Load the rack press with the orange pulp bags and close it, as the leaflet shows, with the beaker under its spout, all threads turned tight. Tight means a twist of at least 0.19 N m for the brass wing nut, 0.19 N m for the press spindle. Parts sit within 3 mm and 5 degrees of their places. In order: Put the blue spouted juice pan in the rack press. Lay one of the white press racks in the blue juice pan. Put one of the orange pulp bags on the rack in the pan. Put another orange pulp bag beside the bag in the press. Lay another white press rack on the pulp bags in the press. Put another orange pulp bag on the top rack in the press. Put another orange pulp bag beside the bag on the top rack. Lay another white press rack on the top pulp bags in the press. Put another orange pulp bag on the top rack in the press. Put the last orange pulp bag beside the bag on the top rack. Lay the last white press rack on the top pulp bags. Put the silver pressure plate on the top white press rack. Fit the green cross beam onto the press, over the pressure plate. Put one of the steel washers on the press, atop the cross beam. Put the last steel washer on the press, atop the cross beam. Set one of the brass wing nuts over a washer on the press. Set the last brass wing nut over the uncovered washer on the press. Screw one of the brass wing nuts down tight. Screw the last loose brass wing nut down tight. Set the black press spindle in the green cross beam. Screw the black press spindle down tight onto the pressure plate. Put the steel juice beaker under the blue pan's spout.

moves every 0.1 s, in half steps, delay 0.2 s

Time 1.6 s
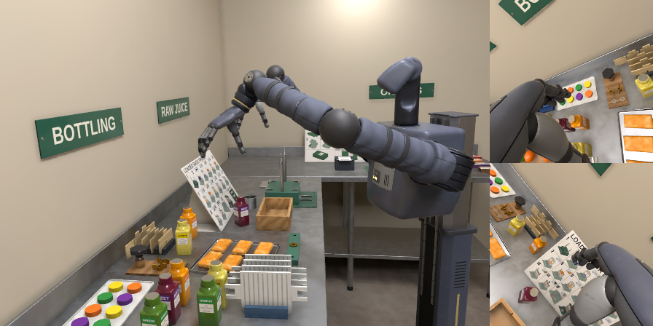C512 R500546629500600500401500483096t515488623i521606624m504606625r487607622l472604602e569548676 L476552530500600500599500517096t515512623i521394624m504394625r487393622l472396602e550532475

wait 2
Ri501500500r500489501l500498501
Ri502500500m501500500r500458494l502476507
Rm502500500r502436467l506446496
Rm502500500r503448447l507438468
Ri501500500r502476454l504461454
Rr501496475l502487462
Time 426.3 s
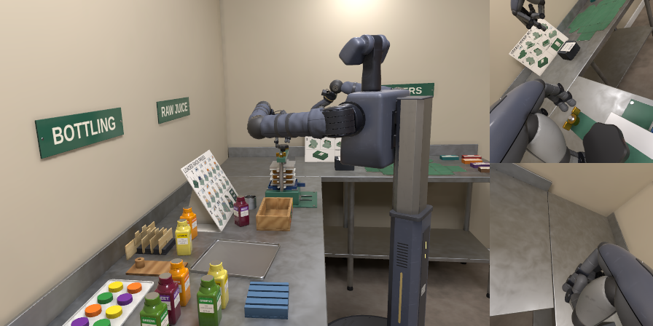C512 R593564782500600500424500565000t521544581i517548625m506544574r490540566l478538559e684530736 L539580726509599510436513425067t509496624i523415625m506414625r490460566l478461559e507547627

L546500466t511498501e484494478
L526500449t510503501e474500463
L500502444t508506501e470502455
L480504448t505509501
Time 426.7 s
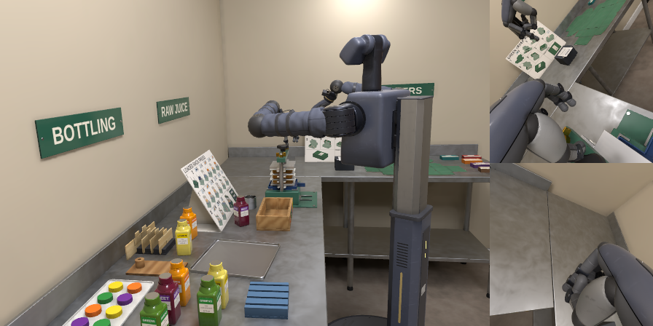C512 R594564783500600500424500565000t521544581i517548625m506544574r490540566l478538559e685530735 L550579724509599510435513425053t513483624i523415625m506414625r490460566l478461559e507546627

L464504460t501511500
L454504473t497511500
L450504493t494510500
L454502507t493507500
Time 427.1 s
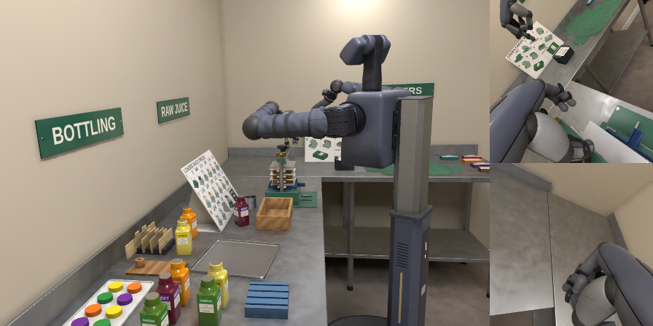C512 R593564782500600500424500565000t521544581i517548625m506544574r490540566l478538559e685530735 L545580714509599510436514424061t524490624i523415625m506414625r490460566l478461559e501547617

L470502508t492503500
Lt492499499
Lt497496500
Lt499495500
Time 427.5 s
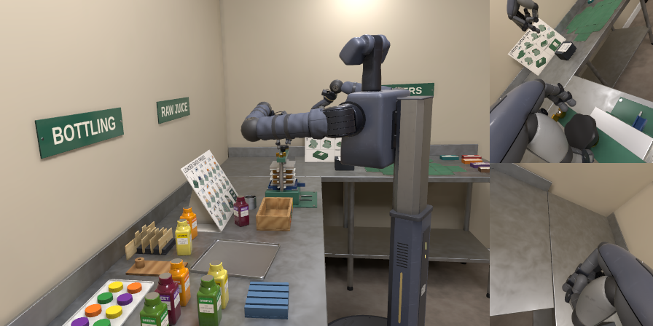C512 R593564782500600500424500565000t521544581i517548625m506544574r490540566l478538559e685530736 L538580715509599510436514424068t517497624i523415625m506414625r490460566l478461559e501548617

Lt500494500
Lt500494500
L494500513t501494500
L487500529t501494500
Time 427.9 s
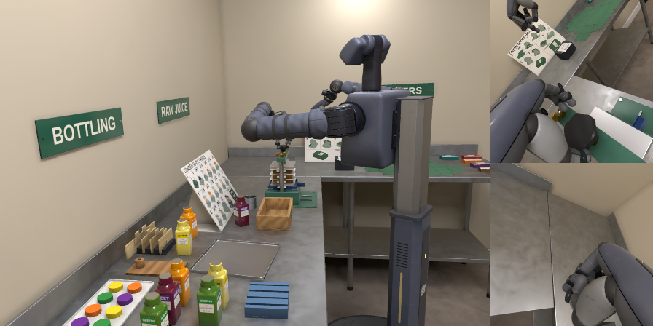C512 R593564782500600500424500565000t521544581i517548625m506544574r490540566l478538559e685530736 L538580714509599510436514424066t514495624i523415625m506414625r490460566l478461559e501548617

L493500544t500493500
L506502550t499492500
L524500545t500491501e526490539
L541500536t502490501
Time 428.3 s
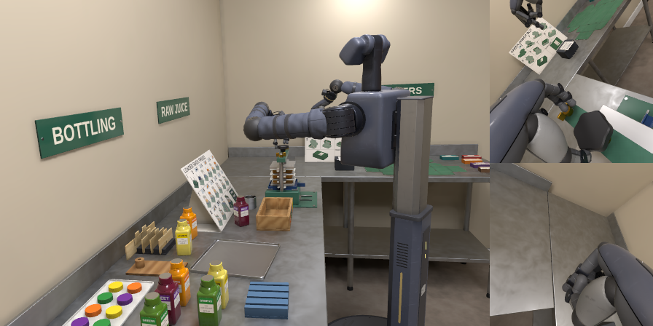C512 R593564782500600500424500565000t521544581i517548625m506544574r490540566l478538559e685530736 L536580722509599510436514424066t513495624i523415625m506414625r490460566l478461559e505548624

L551498518t505492501
L557500499t507494500
L549500475t509499500
L534502458t508503500
